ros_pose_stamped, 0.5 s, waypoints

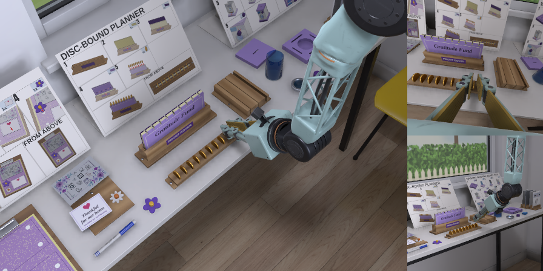R 973 105 75, 79 -2 -61, -3 -100 0, 13. Camera 374 698 1186, 46 -37 -80, -69 -72 -6
pose: {position: {x: 0.9733, y: 0.1047, z: 0.0747}, orientation: {x: 0.897, y: -0.013, z: 0.442, w: 0.007}}
gripper: {position: 0.0130}

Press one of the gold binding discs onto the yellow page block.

pose: {position: {x: 0.9791, y: 0.1045, z: 0.0577}, orientation: {x: 0.897, y: -0.013, z: 0.443, w: 0.007}}
